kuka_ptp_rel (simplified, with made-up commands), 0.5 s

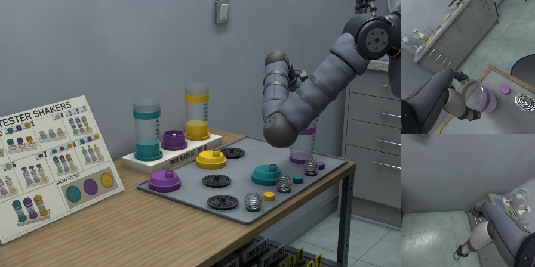R joints 100 19 -71 88 -116 98 -117, 589 -31 449, 0 0 -100, 100 0 0, 96, tips 15 -12 123, 21 106 124, 4 106 125, -13 107 122, -28 104 102. L joints -1 42 6 123 75 -91 -44, 382 264 146, 0 0 -100, -35 94 0, 79, tips 15 -1 125, 24 -95 126, 6 -94 125, -10 -40 61, -21 -40 55. Torso joints 779. Base. Camera -1439 1007 738, 93 -21 -31, -22 -98 0

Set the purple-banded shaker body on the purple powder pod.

L: PTP_REL {A1 -9.58, A2 1.87, A3 20.87, A4 4.02, A5 4.35, A6 -3.01, A7 7.99}
L: GRIP(64.0)
L: SET_ring({ring_x 0.1, ring_y -0.5, ring_z -2.9})
L: SET_little({little_x -1.0, little_y -0.7, little_z -3.5})
